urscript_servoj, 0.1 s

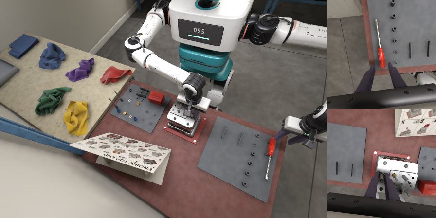R joints 96 -4 -93 77 -83 88 -99, 423 95 175, 0 0 -100, 0 -100 0, 20. L joints 76 94 -84 107 89 -83 -165, 342 507 122, 0 0 -100, 5 -100 0, 44. Torso joints 379. Base. Camera 724 209 866, -35 -34 -88, -47 87 -15
servoj([1.6714, -0.0774, -1.6318, 1.3371, -1.4538, 1.5280, -1.7300]) # right
rq_move(215) # right
servoj([1.3338, 1.6484, -1.4588, 1.8638, 1.5530, -1.4445, -2.8721]) # left
rq_move(168) # left
set_torso([0.379])
set_base([0.000, 0.000, 0.0000])

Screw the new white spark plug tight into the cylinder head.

servoj([1.6989, -0.0784, -1.6644, 1.3383, -1.4189, 1.4994, -1.3149]) # right
rq_move(227) # right
servoj([1.3356, 1.6488, -1.4566, 1.8638, 1.5545, -1.4482, -2.8726]) # left
set_torso([0.378])
set_base([0.000, 0.000, 0.0002])
